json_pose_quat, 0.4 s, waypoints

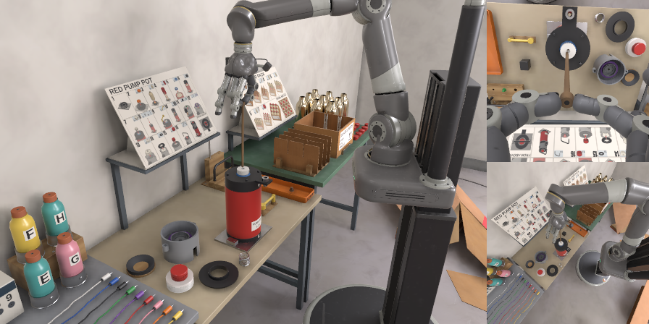R 554 17 527, 2 2 -100, 38 93 2, 11, tips 0 -19 157, 30 95 176, 0 15 160, -30 95 176. Base. Camera 287 1308 930, 18 -89 -42, -98 -20 -1
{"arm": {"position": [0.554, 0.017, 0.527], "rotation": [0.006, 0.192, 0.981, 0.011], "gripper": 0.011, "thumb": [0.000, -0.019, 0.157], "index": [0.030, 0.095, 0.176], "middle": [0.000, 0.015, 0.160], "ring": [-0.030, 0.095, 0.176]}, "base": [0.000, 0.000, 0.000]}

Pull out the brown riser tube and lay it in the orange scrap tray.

{"arm": {"position": [0.560, -0.067, 0.516], "rotation": [0.003, 0.193, 0.981, 0.010], "gripper": 0.000, "thumb": [0.000, -0.015, 0.155], "index": [0.030, 0.096, 0.176], "middle": [0.000, 0.009, 0.157]}, "base": [0.000, 0.000, -0.001]}
